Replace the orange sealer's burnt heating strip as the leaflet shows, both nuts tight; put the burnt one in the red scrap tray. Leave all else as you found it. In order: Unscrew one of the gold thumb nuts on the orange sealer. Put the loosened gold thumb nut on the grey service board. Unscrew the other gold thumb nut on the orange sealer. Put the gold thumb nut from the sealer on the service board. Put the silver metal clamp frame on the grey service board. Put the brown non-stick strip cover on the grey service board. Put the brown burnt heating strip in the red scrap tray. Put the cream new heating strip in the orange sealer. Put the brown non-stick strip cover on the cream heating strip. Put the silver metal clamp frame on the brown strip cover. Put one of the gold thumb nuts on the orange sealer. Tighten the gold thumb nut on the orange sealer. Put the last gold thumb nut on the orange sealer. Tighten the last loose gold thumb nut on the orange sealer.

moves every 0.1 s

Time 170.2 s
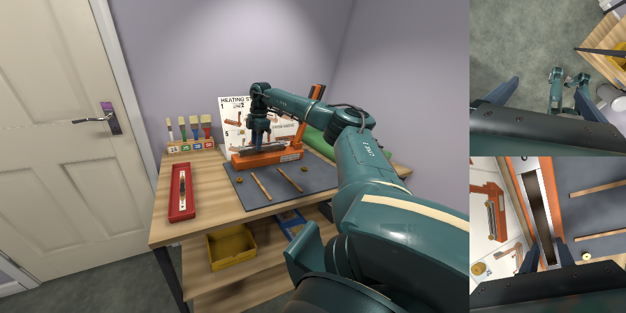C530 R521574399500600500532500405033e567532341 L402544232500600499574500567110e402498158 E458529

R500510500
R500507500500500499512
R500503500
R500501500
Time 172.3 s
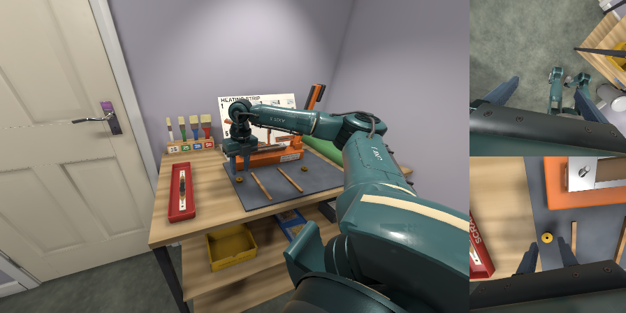C530 R503583367500600500589499545039e573535339 L402544232500600499574500567110e402498158 E458529

R501510500
hold
R500501500
hold
hold
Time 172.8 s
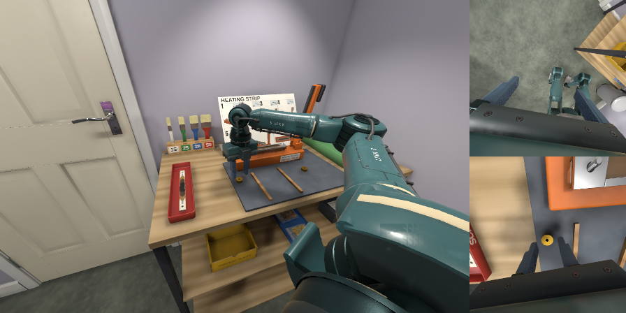C530 R503586367500600500589500545039e573536339 L402544232500600499574500567110e402498158 E458529

hold
hold
R499507500500500500496
R499515500500500500494
R499517500
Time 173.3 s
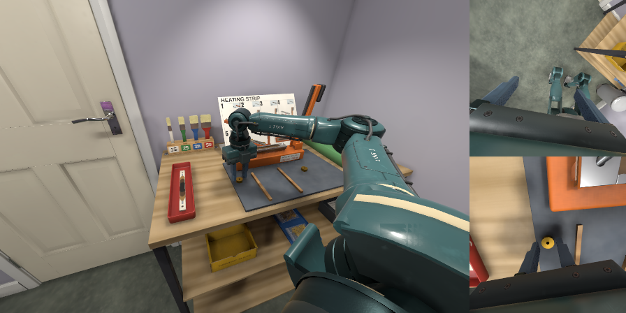C530 R503590367500600500589500545033e573536339 L402544232500600499574500567110e402498158 E458529

R500513500
R500507500
hold
R500500500
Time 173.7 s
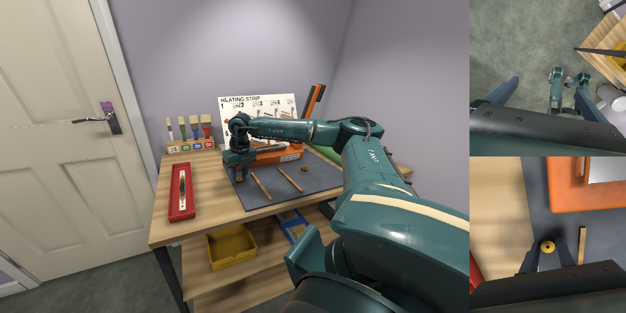C530 R503593367500600500589500545033e573537339 L402544232500600499574500567110e402498158 E458529

R500500500500500500467
hold
hold
hold
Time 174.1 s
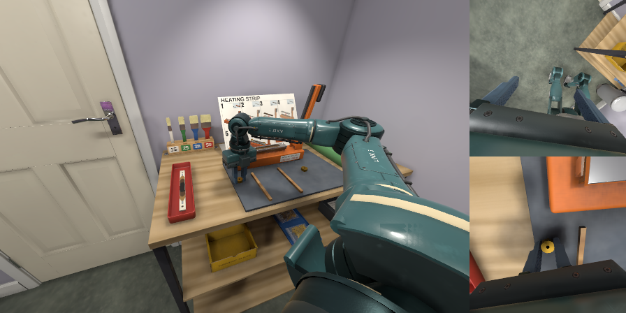C530 R503593367500600500589500545023e573537339 L402544232500600499574500567110e402498158 E458529

hold
hold
R500490500
R500479500
R500466500
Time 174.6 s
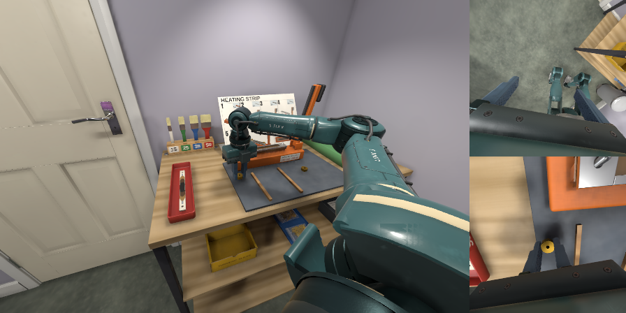C530 R503587367500600500589500545023e573537339 L402544232500600499574500567110e402498158 E458529

R500458501
R501457510500499500500
R502461521
R503473531e486487504
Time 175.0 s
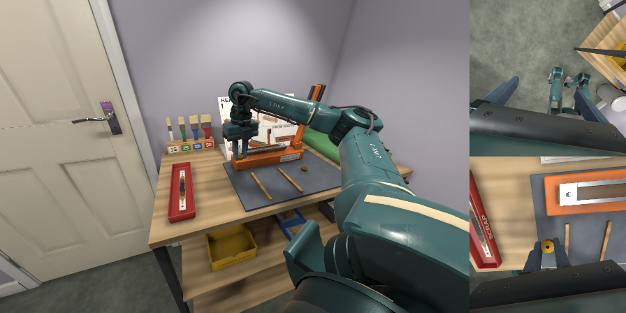C530 R503569373500600500589500546023e570532340 L402544232500600499574501567110e402498158 E458529

R503484538e483488505
R504490541
R504494542501499500500
R504496540
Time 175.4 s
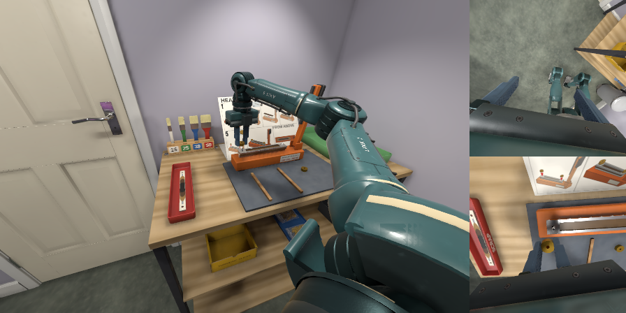C530 R505565391500600499588501547023e562528342 L402544232500600499574501567110e402498158 E458529

R503499534
R502505521
R501511509
R500509503
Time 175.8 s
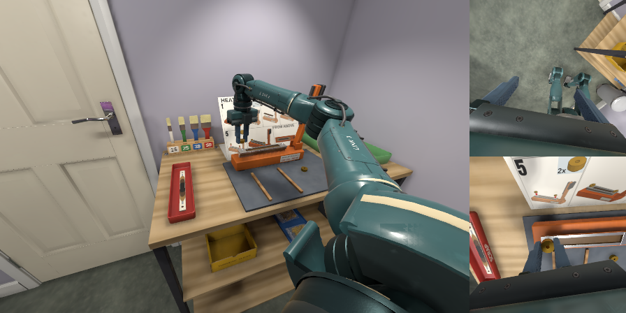C530 R505567398500600500588500547023e556528344 L402544232500600499574500567110e402498158 E458529

hold
R500501500
hold
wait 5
R501501495
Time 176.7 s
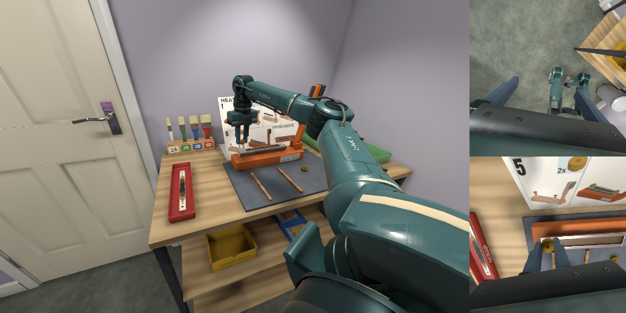C530 R505568398500600500588500547023e556528344 L402544232500600499574500567110e402498158 E458529

R502502491
R502503490
R501503492499500500500
R500504496
